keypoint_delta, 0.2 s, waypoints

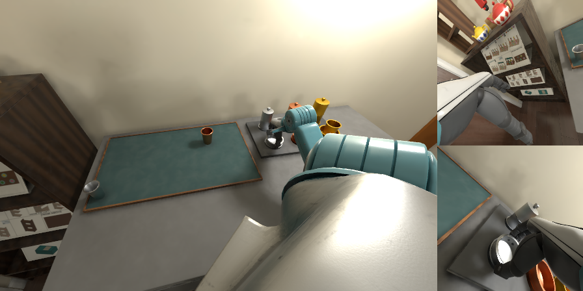R 236 496 530, 5 100 4, -3 -3 100, 58, tips 15 9 124, 22 82 125, 4 81 126. L -502 314 -13, 0 100 0, 79 0 -62, 96, tips 15 12 123, 21 -106 124, 4 -106 125. Base. Head -52 45. Camera 1335, 0 71 71, 100 0 0

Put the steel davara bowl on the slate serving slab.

R500501500500499515500500485t501514500i499490499m500493499 L500500500 E500500
